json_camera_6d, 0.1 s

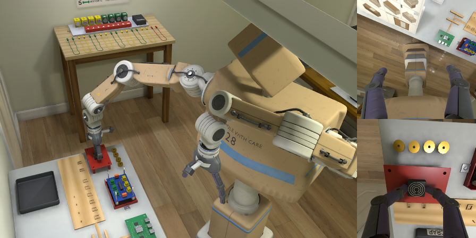R -377 163 1719, -5 78 63, 41 59 -70, 34, tips 0 -25 146, 0 25 146. L 76 207 1129, -5 78 62, -75 -44 50, 126, tips 0 75 146, 0 -74 147. Base. Camera 2095, 5 -78 -62
{"right": {"position": [-0.377, 0.163, 1.719], "rotation": [0.912, -0.221, 0.345, 0.407, 0.589, -0.698], "gripper": 0.034, "thumb": [0.000, -0.025, 0.146], "index": [0.000, 0.025, 0.146]}, "left": {"position": [0.076, 0.207, 1.129], "rotation": [-0.665, 0.442, -0.602, -0.746, -0.444, 0.497], "gripper": 0.126, "thumb": [0.000, 0.075, 0.146], "index": [0.000, -0.074, 0.147]}, "base": [0.000, 0.000, 0.000]}

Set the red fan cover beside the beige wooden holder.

{"right": {"position": [-0.378, 0.164, 1.720], "rotation": [0.912, -0.220, 0.347, 0.407, 0.590, -0.697], "gripper": 0.020, "thumb": [0.000, -0.024, 0.145], "index": [0.000, 0.022, 0.146]}, "left": {"position": [0.076, 0.207, 1.129], "rotation": [-0.665, 0.441, -0.603, -0.746, -0.444, 0.497], "gripper": 0.126, "thumb": [0.000, 0.075, 0.146], "index": [0.000, -0.074, 0.147]}, "base": [0.000, 0.000, 0.000]}
